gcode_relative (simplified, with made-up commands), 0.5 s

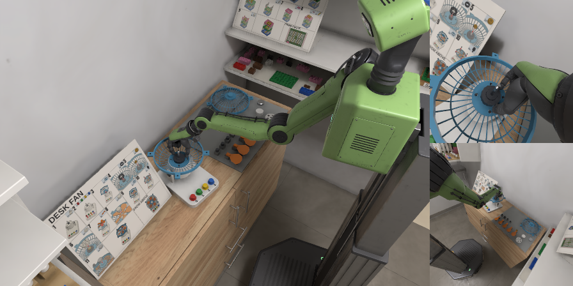R 655 -55 938, -1 14 -99, 100 4 0, 29, tips 13 12 124, 18 67 125, 7 44 72, -10 41 63. Base. Camera 181 764 2041, 24 -62 -74, -93 -37 1

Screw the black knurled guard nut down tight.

G91 G1 X0.0 Y-0.1 Z-0.3 A0.0 B0.0 C0.0 S5.2
M100 (thumb) -2.4 17.3 -0.1
M100 (index) 3.9 -17.3 -2.5
